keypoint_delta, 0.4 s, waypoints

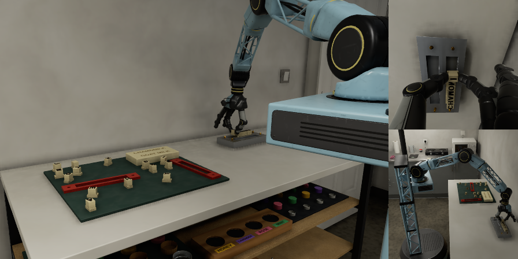R 204 325 1519, -3 100 4, -62 -5 78, 18, tips 0 -22 175, 30 100 174, 0 19 178, -30 100 174. Base. Camera 395, 0 21 98, 100 -2 0

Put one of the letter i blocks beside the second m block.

R504507497487499514506499492t500505498i500500500m500493498r500500500 B500500500
